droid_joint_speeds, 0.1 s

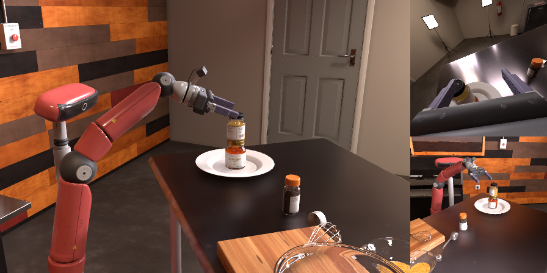R joints -69 4 -9 56 -34 60 -146, 412 404 1116, 82 44 -36, 46 -89 -3, 100. Torso joints 182. Camera 849 -746 1422, -40 87 -31, 91 42 0

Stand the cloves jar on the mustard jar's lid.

[0.16, -0.37, -0.16, 0.92, -0.60, -0.76, 0.60, 0.09, 0.000]
